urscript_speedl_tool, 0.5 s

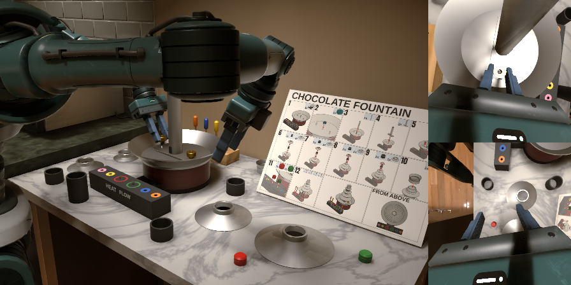R 27 276 764, -38 91 17, 42 1 91, 70. L -153 370 1129, 39 84 -38, -69 -1 -73, 25. Base. Camera 487, 0 32 95, 100 -1 0

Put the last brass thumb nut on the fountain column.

speedl(in_tool([0.000, 0.000, 0.000, 0.00, 0.00, 0.00]), a=5) # right
rq_move(94) # right
speedl(in_tool([-0.003, 0.000, 0.005, 0.00, 0.00, 0.00]), a=5) # left
rq_move(255) # left
set_base([0.000, 0.000, 0.000])
